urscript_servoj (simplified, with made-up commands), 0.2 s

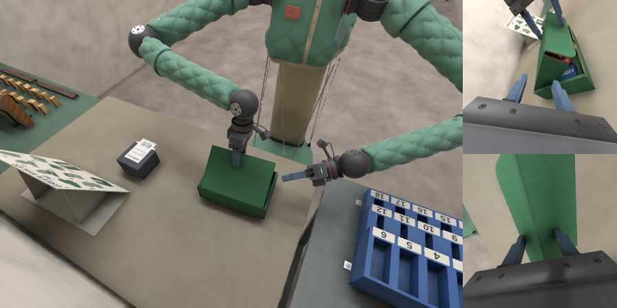R joints 79 33 -91 109 -112 84 -16, 733 -21 156, 19 1 -98, 98 6 19, 59. L joints 55 60 -78 112 121 -13 64, 748 154 149, 43 -85 -31, -58 0 -81, 50. Torso joints 743. Base. Camera 1186 187 781, -56 -30 -77, -43 90 -3
right: servoj([1.3781, 0.5684, -1.5833, 1.9064, -1.9529, 1.4629, -0.2712])
right: rq_move(119)
left: servoj([0.9608, 1.0467, -1.3591, 1.9505, 2.1166, -0.2223, 1.1182])
left: rq_move(140)
set_torso([0.743])
set_base([0.000, 0.000, 0.0000])

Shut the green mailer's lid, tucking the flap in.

right: servoj([1.3449, 0.5814, -1.6234, 1.9511, -2.1381, 1.4040, -0.2022])
right: rq_move(120)
set_base([0.000, 0.000, 0.0002])
